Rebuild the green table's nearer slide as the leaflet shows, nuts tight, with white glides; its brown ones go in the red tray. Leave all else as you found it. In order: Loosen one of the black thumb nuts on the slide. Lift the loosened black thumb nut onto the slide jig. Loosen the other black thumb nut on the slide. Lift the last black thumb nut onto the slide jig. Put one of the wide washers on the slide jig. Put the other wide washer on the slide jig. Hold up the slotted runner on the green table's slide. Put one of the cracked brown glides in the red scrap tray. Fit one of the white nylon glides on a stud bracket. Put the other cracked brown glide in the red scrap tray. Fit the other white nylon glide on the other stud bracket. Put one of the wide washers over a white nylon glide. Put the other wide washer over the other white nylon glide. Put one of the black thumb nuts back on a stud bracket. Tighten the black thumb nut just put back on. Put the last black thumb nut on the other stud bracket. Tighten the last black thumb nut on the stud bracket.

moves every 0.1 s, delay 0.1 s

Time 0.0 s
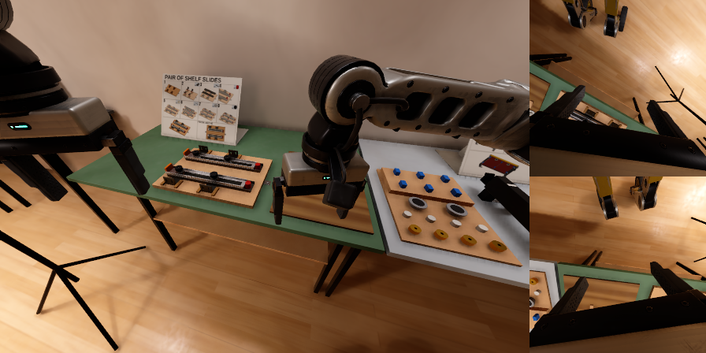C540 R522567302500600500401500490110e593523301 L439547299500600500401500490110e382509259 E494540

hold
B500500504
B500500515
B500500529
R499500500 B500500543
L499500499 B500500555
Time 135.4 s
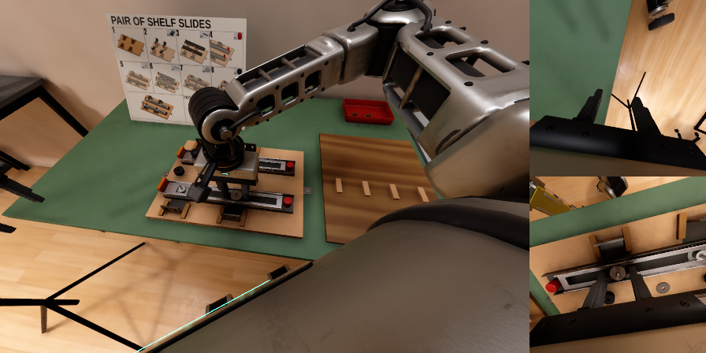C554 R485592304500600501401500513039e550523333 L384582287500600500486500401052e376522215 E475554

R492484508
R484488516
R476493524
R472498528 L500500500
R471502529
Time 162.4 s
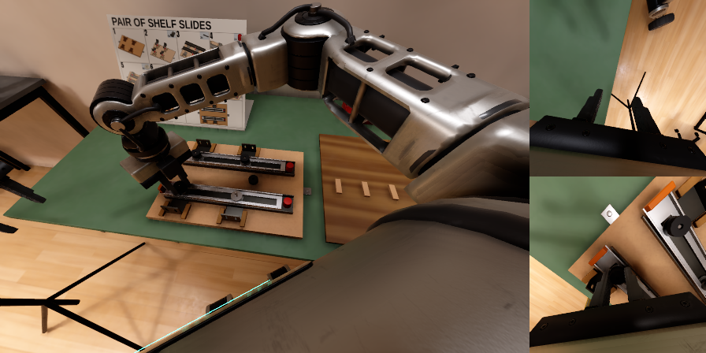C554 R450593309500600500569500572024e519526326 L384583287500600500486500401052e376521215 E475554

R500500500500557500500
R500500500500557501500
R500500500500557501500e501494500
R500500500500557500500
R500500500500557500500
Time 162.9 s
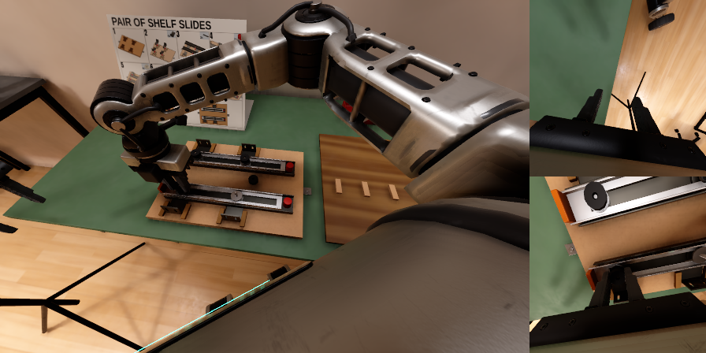C554 R450593309500600500597500476024e519525326 L384583287500600500486500401052e376522215 E475554

R500500500500553500510
R500500500500534500508
hold
hold
R500500500500496500500
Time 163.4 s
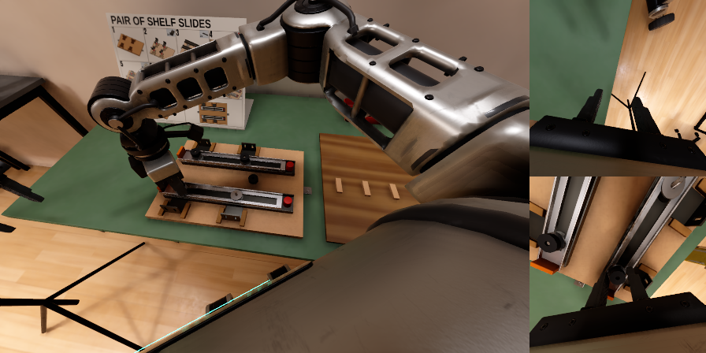C554 R450593309500600500557500418032e519523325 L384582287500600500486500401052e376521215 E475554

R500500500500477500500
R500500500500456500500
R500500500500445500500
R500500500500443500500
R500500500500443500500
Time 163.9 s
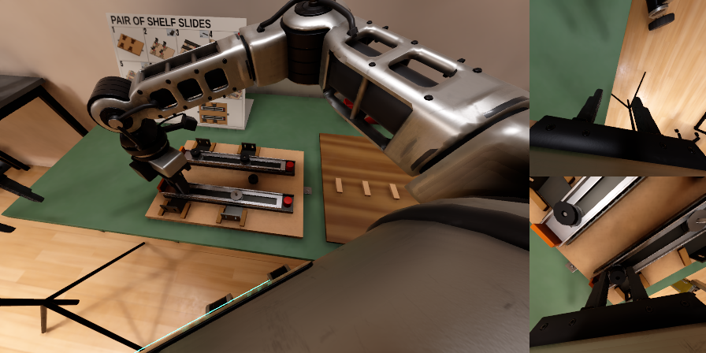C554 R450592309500600500591500459032e519524325 L384582287500600500486500401052e376521215 E475554

R500500500500443500500
R500500500500443501500
R500500500500443501500
R500500500500443500500
R500500500500444500500
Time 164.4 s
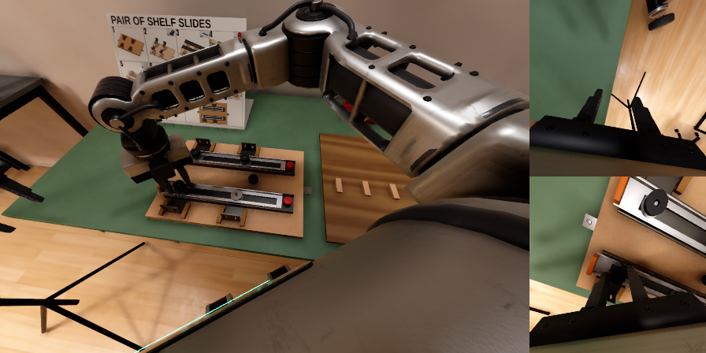C554 R450593309500600500581500558032e519526326 L384582287500600500486500401052e376521215 E475554

R500500500500444500500
R500500500500443500500
R500500500500443500500
R500500500500443500500
R500500500500443500500
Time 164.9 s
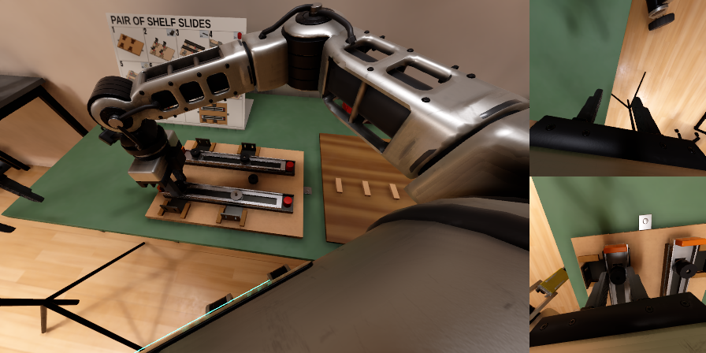C554 R450592309500600500480500598032e519527326 L384582286500600500486500401052e376521215 E475554

R500500500500443501500
R500500500500443501500
R500500500500444500500
R499500500500444500500
R499500500500443500500
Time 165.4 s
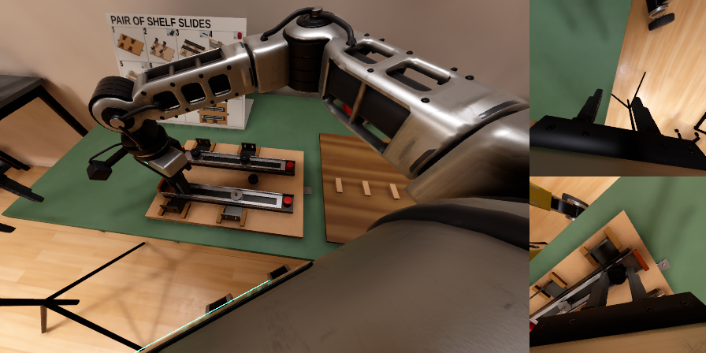C554 R450592309500600500409500542032e520527326 L384582287500600500486500401052e376521215 E475554

R500500500501443500500
R500500500501443500500
R500500500500443500500
R500500500500443500500
R501500500500443500500
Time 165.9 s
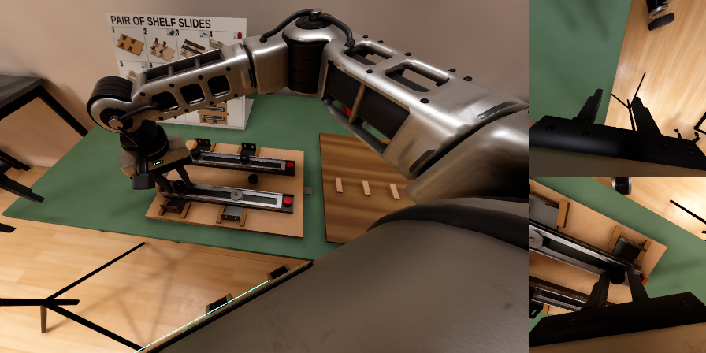C554 R450592309500600500419500442032e519528326 L384582287500600500486500401052e376521215 E475554

R501500500500447500500
R500500500500467500500
R500500500500488500500
hold
R500500500500500500483
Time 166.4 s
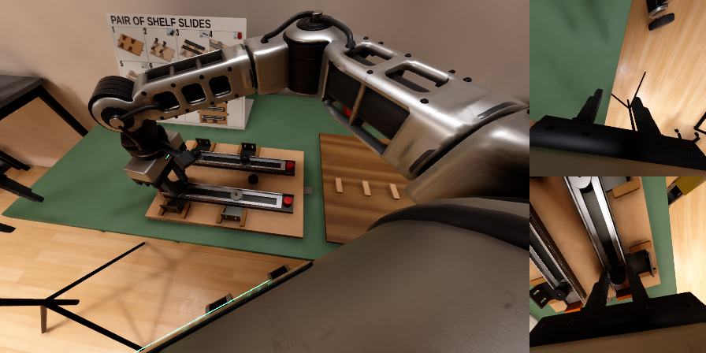C554 R450592309499600500477500403032e520528326 L384582287500600500486500401052e376521215 E475554

hold
hold
hold
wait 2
R500500500500523500500e499497500
R500501500500546500500
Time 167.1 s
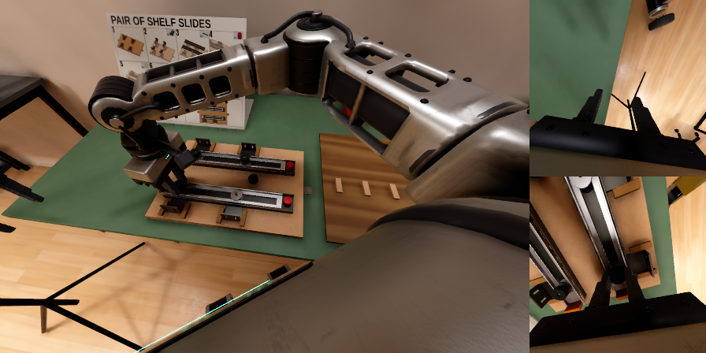C554 R450592309499600500474500404025e520528326 L384582287500600500486500401052e376521215 E475554

R500501500500556500500
R500500500500557500500
R500500500500557500500
R500500500499557500500
R500501500499557500500
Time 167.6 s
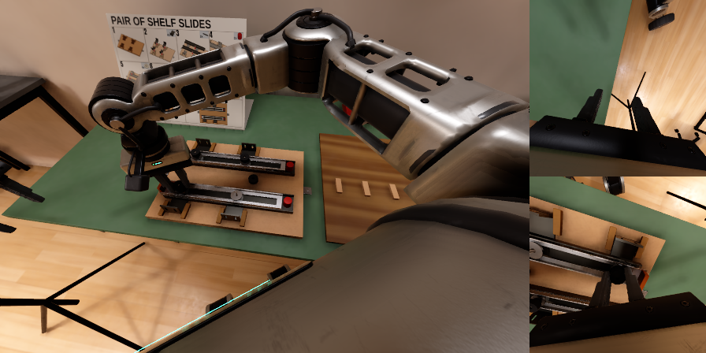C554 R450593309500600500404500473025e520528326 L384582286500600500486500401052e376521215 E475554

R500501500500557500500e499496499
R500501500500557500500
R500500500499557500500
R500500500499557500500
R500501500500557500500
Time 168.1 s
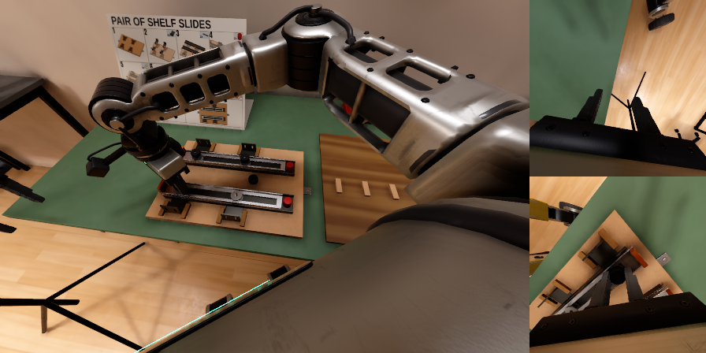C554 R450593309500600500428500570025e519527326 L384582287500600500486500401052e376521215 E475554

R500501500500557500500
R500501500500557500500
R500500500500557501500
R499500500500556501500
R499501500500556500500
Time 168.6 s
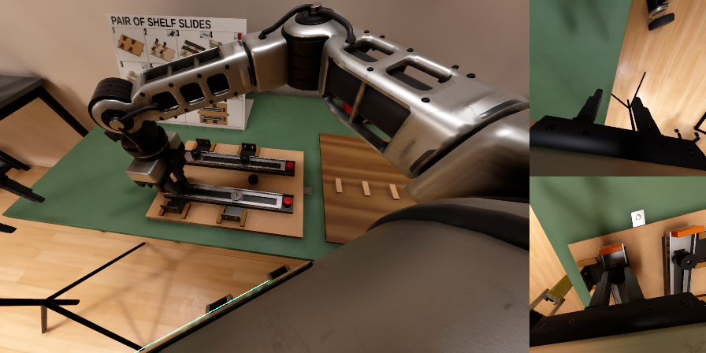C554 R450593309500600500534500594025e519526326 L384582287500600500486500401052e376521215 E475554

R499501500500557500500
R500501500500557501500
R500501500500557501500e500496500
R500501500500557500500
R499501500500557500500
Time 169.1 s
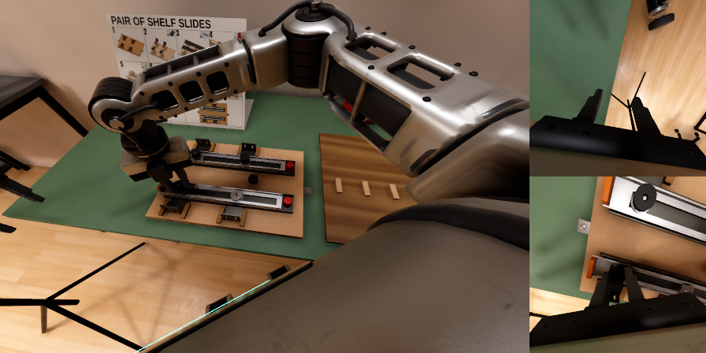C554 R450593309500600500596500528025e519526326 L384582286500600500486500401052e376521215 E475554

R500500500500557500500
R500500500500557500500
R500501500500557500500
R500501500500553500510
R500500500500533500507
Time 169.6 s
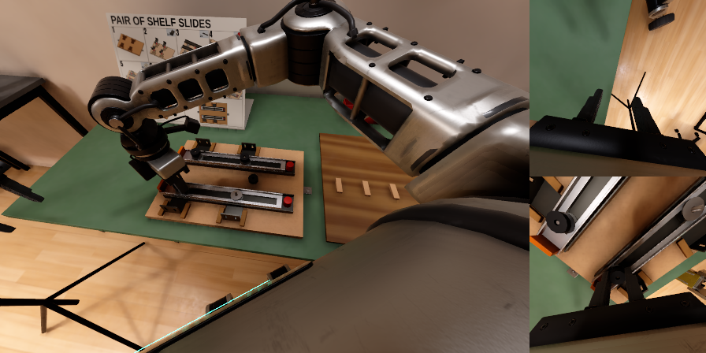C554 R450593309500600500572500431025e519524325 L384582287500600500486500401052e376521215 E475554

R500500500500512500500
hold
R500500500500497500500
R500500500500478500500
R500500500501458500500
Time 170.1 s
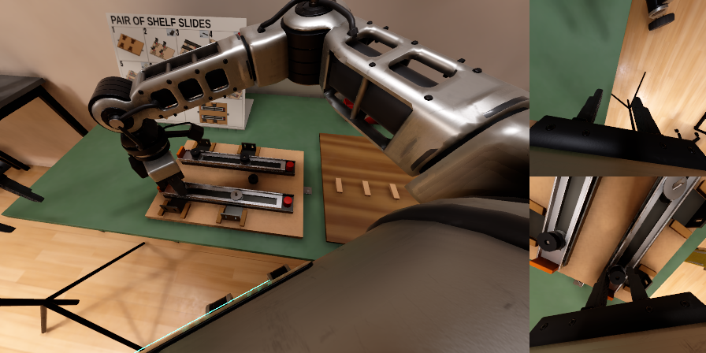C554 R450593309500600500567500426032e519524325 L384582287500600500486500401052e376521215 E475554

R500500500501448500500
R500500500500446500500
R500500500500445500500
R500500501500446500500
R500500500500446500500
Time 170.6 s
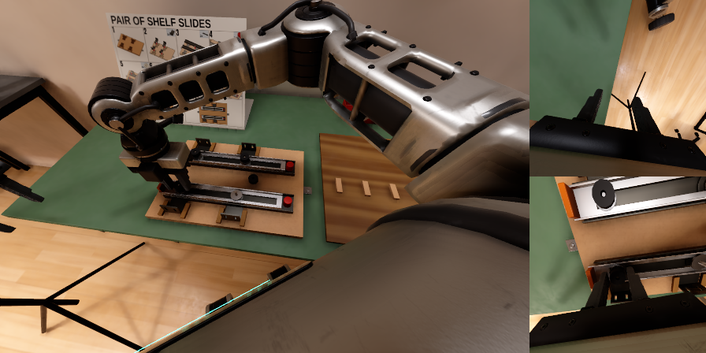C554 R450593309500600500600500505032e519525326 L384582287500600500486500401052e376521215 E475554

R499500500500446500500
R500500500500446500500
R500500500500446500500
R500500500500446500500
R500500500500446500500
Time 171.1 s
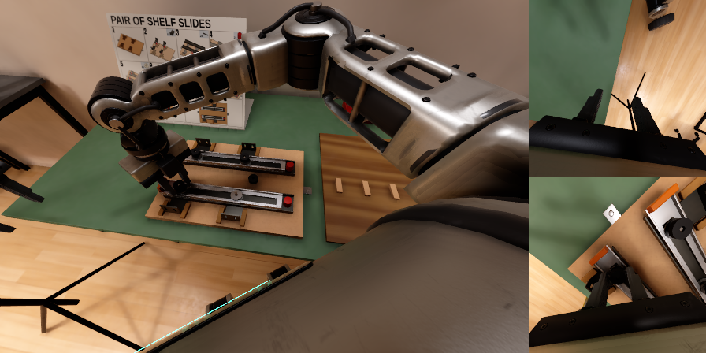C554 R450593309500600500550500586032e519526326 L384582287500600500486500401052e376521215 E475554

R500500500500446500500
R500500500500446500500
R500500500500446500500
R500500500500446500500
R500500500500446500500
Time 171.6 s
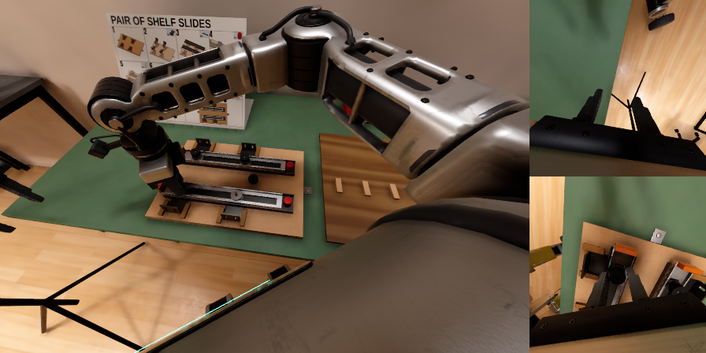C554 R450593309500600500455500589032e519527326 L384582287500600500486500401052e376521215 E475554

R500500500500445500500
R500500500500445500500
R500500500500446500500
R500500500500446500500
R500500500500446500500e501498500
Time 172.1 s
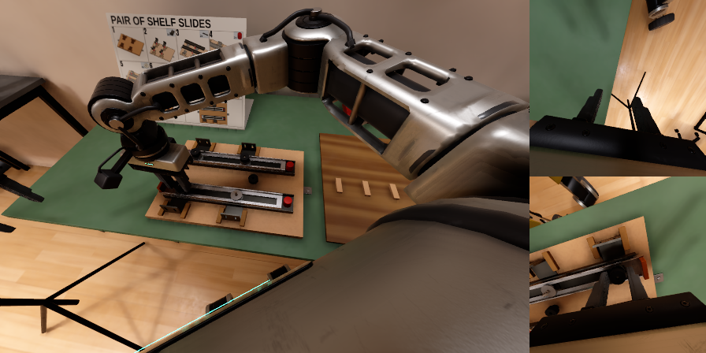C554 R450593309500600500400500510032e519528326 L384582287500600500486500401052e376521215 E475554

R500500500500446500500
R500500500500446500500
R500501500500446500500
R500500500500450500500
R500500500500468500500
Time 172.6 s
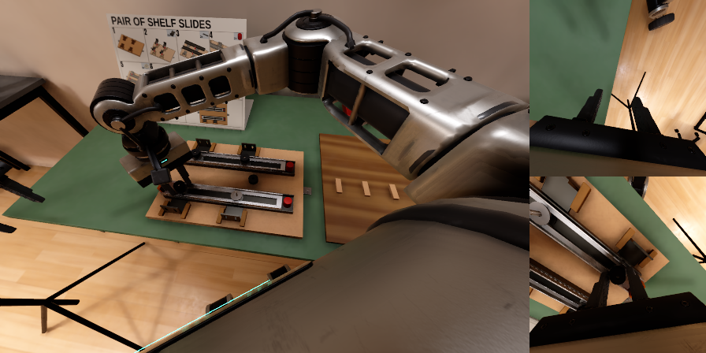C554 R450593309500600500437500422032e520528326 L384582287500600500486500401052e376521215 E475554

R500500500500488500500
hold
R500500500500500500483
hold
hold
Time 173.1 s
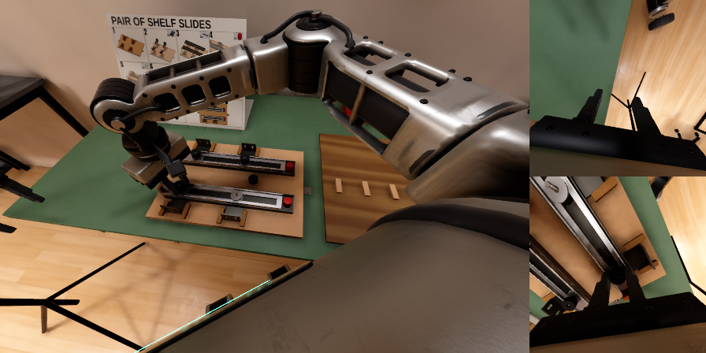C554 R450593309500600500453500412023e520528326 L384582287500600500486500401052e376521215 E475554

hold
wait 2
R500500500500522500500
R500500500500545500500
R500500500500554500500
R500500500500554500500
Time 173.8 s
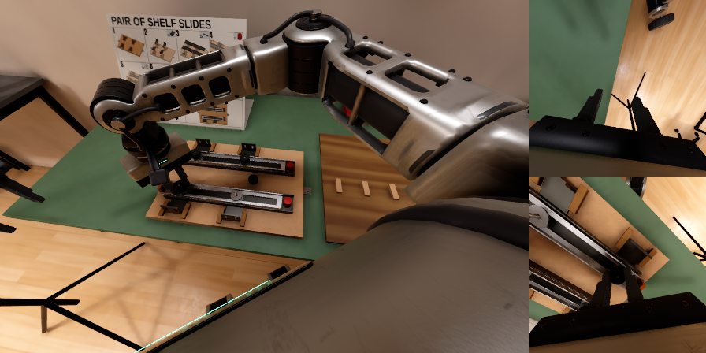C554 R450593309500600500416500446023e520528326 L384582287500600500486500401052e376521215 E475554

R500500500500554500500
R500500500500554500500
R500500500500554500500e499497500
R500500500500554500500
R500500500500554500500
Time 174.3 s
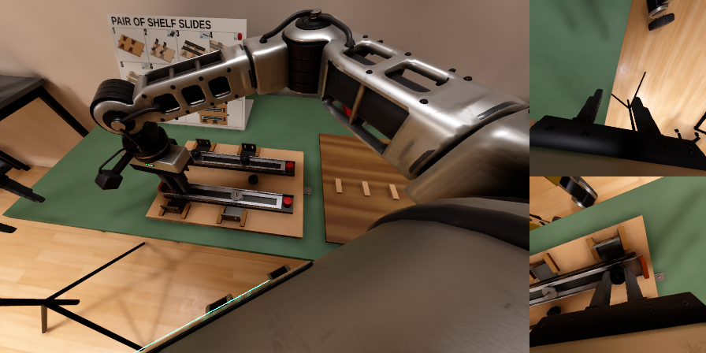C554 R450593309500600500405500532023e520528326 L384582287500600500486500401052e376521215 E475554

R500500500499554500500
R500500500499554500500
R499500500500554500500
R499500500500554500500
R500500500500555500500e499496499
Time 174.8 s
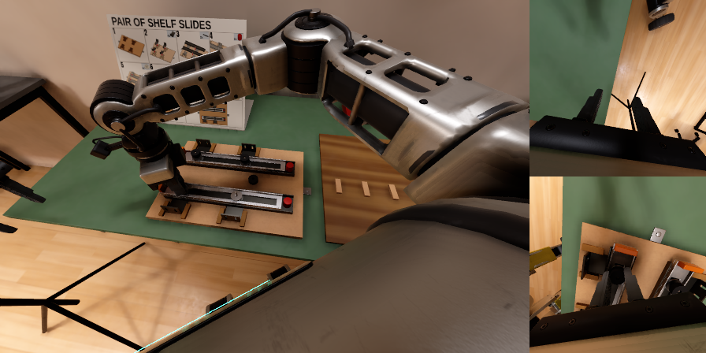C554 R450594309500600500475500597023e519528326 L384583287500600500486500401052e376521215 E475554

R500500500500555501500
R500500500500554500500
R500500500500554500500
R500500500500554500500
R500500500500554501500
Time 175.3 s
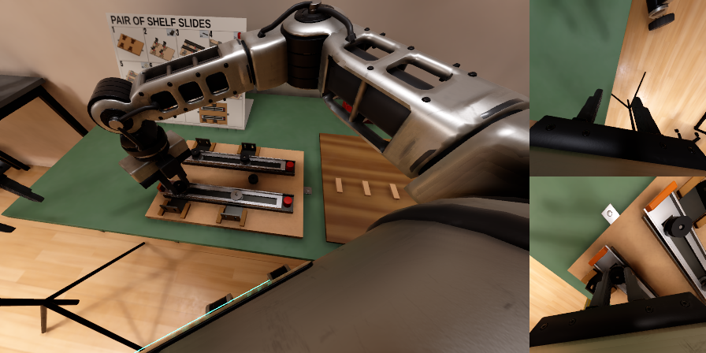C554 R450593309500600500568500573023e519526326 L384582287500600500486500401052e376521215 E475554

R500500500500554501500
R500500500500555500500
R500500500500555500500
R500500500500555501500
R500500500500555501500
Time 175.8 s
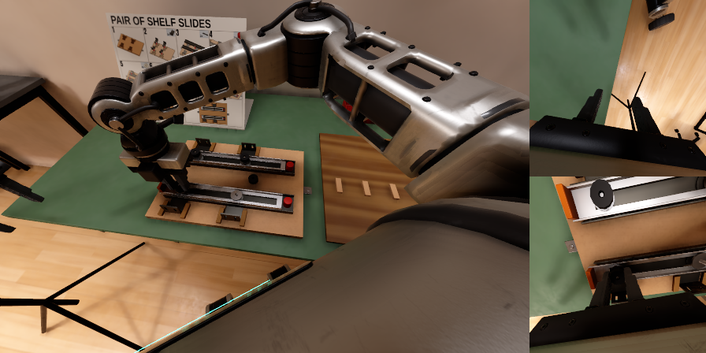C554 R450593309500600500599500483023e519525325 L384582287500600500486500401052e376521215 E475554

R499500500500555500500
R499500500500552500500
R500500500500535500500
hold
hold
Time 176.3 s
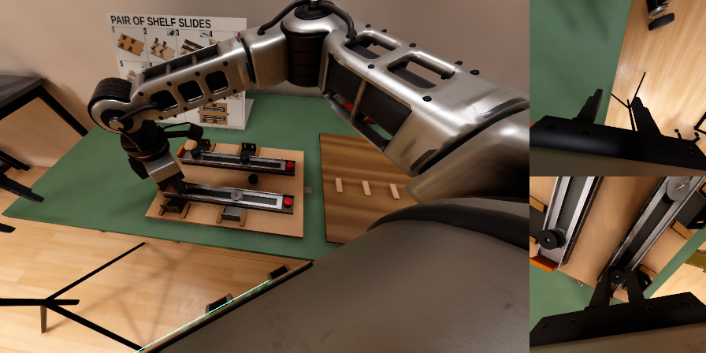C554 R450593309500600500559500419024e519525325 L384582287500600500486500401052e376521215 E475554

R500500500
R500500500500502500512
hold
hold
hold
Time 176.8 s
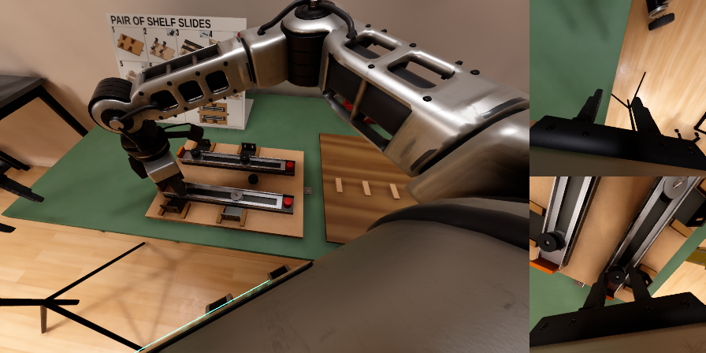C554 R450593309500600500557500418036e519525325 L384582287500600500486500401052e376521215 E475554

R500499500
R500493500
R500487500500497500500
R503485501500478500500
R507486501500458500500
R514489502500448500500e513491505
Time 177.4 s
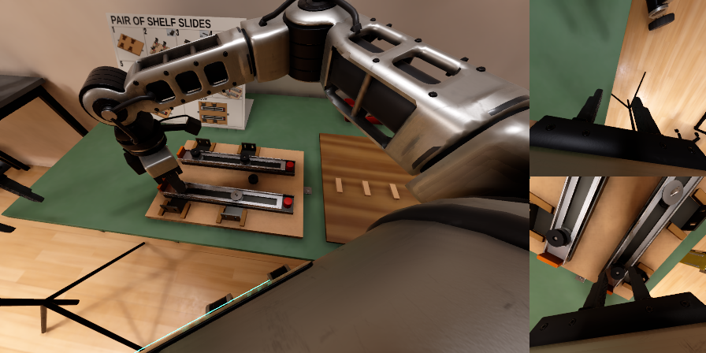C554 R450589309500600500567500426036e520523326 L384582287500600500486500401052e376521215 E475554

R519491503500446500500e518494507
R523494504500446500500e521499508
R524497505500447500500e524499508
R524499505500447500500
R524500504500446500500
